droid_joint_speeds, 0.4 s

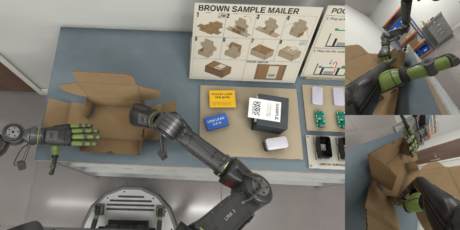R joints 42 48 -58 113 58 -49 -42, 472 -116 57, 51 -3 -86, 5 100 -1, 0, tips 16 41 124, 17 53 125, 7 45 62, -10 43 56, -22 42 50. L joints 31 55 -60 100 130 -44 -92, 368 110 13, 5 -52 -85, -1 85 -52, 96, tips 122 -1 36, 27 -144 97, 4 -153 101, -18 -145 97, -39 -119 90. Torso joints 418. Base. Camera 163 -228 1014, 31 1 -95, 2 -100 0

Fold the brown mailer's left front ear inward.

[0.00, 0.00, 0.00, 0.00, 0.00, 0.00, 0.00, 1.00, 0.004, 0.000, 0.000, 0.000, 0.000, 0.000, 0.000, 0.000, 0.000, 0.000, 0.000, 0.000, 0.000, 0.000, 0.000, -0.01, -0.01, 0.00, -0.02, 0.00, -0.01, -0.02, 0.00, 0.000, 0.000, 0.000, 0.000, 0.000, 0.000, 0.000, 0.000, 0.000, 0.000, 0.000, 0.000, 0.000, 0.000, 0.000, 0.000, 0.000, 0.000, 0.000]
